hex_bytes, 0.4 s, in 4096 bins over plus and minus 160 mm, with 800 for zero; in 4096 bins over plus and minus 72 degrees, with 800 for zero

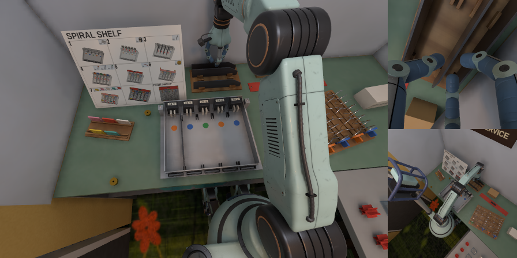R 101 495 575, 0 100 -7, -6 7 100, 24, tips 0 -20 146, 17 10 147, -18 10 147. Base. Camera 602, 0 91 42, 100 0 0

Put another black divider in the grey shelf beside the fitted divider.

7D085D8CE7F58037F6D3D800800800800800800800800800800800800
